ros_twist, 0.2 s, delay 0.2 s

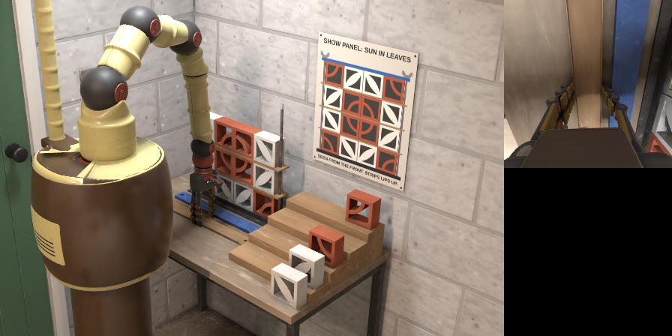R 494 155 21, 0 0 -100, 100 9 0, 57. Base. Camera -917 -1638 1255, 61 67 -41, 74 -67 1

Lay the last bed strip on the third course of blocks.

twist: {linear: {x: 0.010, y: 0.002, z: 0.104}, angular: {x: 0.00, y: 0.00, z: 0.00}}
gripper: {position: 0.046}
cmd_vel: {linear: {x: 0.000, y: 0.000}, angular: {z: 0.00}}
